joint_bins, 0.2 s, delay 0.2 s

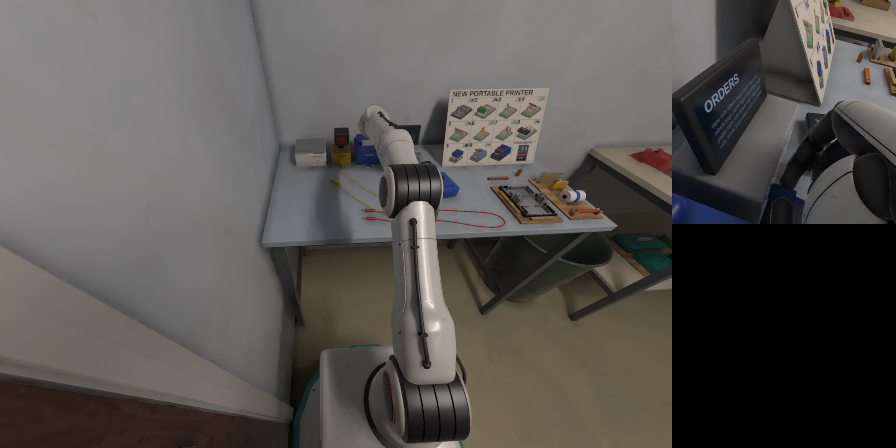R joints 1 47 54 -63 73 93, 883 -144 23, 41 -1 -91, -1 -100 0, 2, tips 24 50 154, 25 82 157, 9 64 89, -14 61 79, -31 59 72. Torso joints 346. Base. Camera 22 152 562, 68 -4 -73, -5 -100 0

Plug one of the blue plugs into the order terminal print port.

128 127 127 128 130 126 12 128 126 128 128 130 128 128 128 128 128 128 128 128 128 128 128 128 128 128
